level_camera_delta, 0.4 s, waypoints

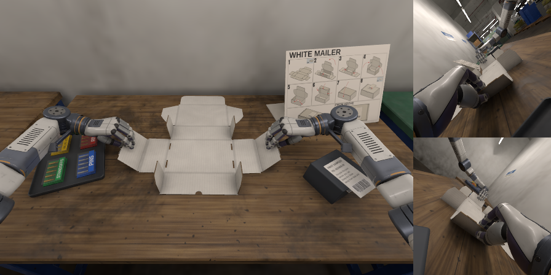R 216 490 453, -58 81 3, -81 -58 -5, 0, tips 15 37 125, 21 52 126, 4 52 125, -13 50 122, -28 51 109. L -264 496 458, 60 80 1, -80 60 7, 1, tips 15 -37 125, 21 -53 126, 4 -53 125, -13 -51 122, -27 -53 109. Base. Head 0 45. Camera 546, 0 71 71, 100 0 0

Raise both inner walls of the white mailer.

R490485500499500483500t503529487i499484493m500493496r501494497l500498500 L520470500499500528499t503474488i499514493m500506497r500504499l500502500 B500499500
